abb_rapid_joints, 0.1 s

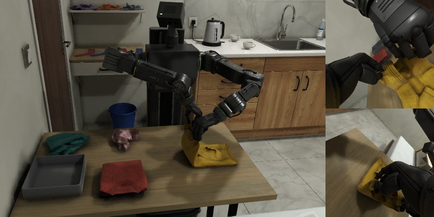R joints 111 22 -112 97 117 -52 -22, 469 11 898, -1 -23 -97, 5 97 -23, 0, tips 15 37 102, 22 48 105, 4 49 105, -11 43 102, -23 45 92. L joints 84 29 -84 74 123 -56 -55, 578 14 898, 1 -25 -97, -5 97 -25, 0, tips 11 -42 100, 18 -48 106, 3 -47 106, -11 -40 102, -23 -42 92. Torso joints 609. Base. Camera 1551 -305 1489, -89 16 -42, 16 99 2
T_ROB_R: MoveAbsJ [110.7,21.9,-111.9,97.4,116.7,-51.9,-21.7], vmax, fine, tool0;
T_ROB_R: g_MoveTo 0.0;
T_ROB_R: Set_thumb [15.2,37.0,101.6];
T_ROB_R: Set_index [21.6,47.5,104.7];
T_ROB_R: Set_middle [4.0,48.6,104.9];
T_ROB_R: Set_ring [-10.6,43.2,101.8];
T_ROB_R: Set_little [-23.0,44.6,92.2];
T_ROB_L: MoveAbsJ [83.9,29.0,-83.8,73.6,123.5,-56.2,-54.7], vmax, fine, tool0;
T_ROB_L: g_MoveTo 0.0;
T_ROB_L: Set_thumb [11.0,-42.1,100.5];
T_ROB_L: Set_index [18.4,-47.6,105.8];
T_ROB_L: Set_middle [3.4,-47.0,105.6];
T_ROB_L: Set_ring [-10.5,-40.1,102.4];
T_ROB_L: Set_little [-22.7,-42.2,91.7];
Set_torso [609.0];
Set_base [0.0,0.0,0.0];

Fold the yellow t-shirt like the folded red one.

T_ROB_R: MoveAbsJ [110.5,14.4,-111.6,92.3,117.1,-53.1,-18.9], vmax, fine, tool0;
T_ROB_R: Set_thumb [17.1,59.4,88.6];
T_ROB_R: Set_index [17.0,32.7,97.8];
T_ROB_R: Set_middle [4.2,39.4,100.6];
T_ROB_R: Set_ring [-10.4,43.9,102.3];
T_ROB_R: Set_little [-23.0,44.5,92.2];
T_ROB_L: MoveAbsJ [81.9,34.2,-82.1,74.9,127.0,-57.4,-60.0], vmax, fine, tool0;
T_ROB_L: Set_thumb [16.4,-61.2,89.0];
T_ROB_L: Set_index [16.4,-28.6,96.8];
T_ROB_L: Set_middle [3.7,-37.7,100.9];
T_ROB_L: Set_ring [-10.5,-40.5,102.4];
T_ROB_L: Set_little [-22.6,-42.1,91.7];
Set_base [-0.2,0.0,0.0];
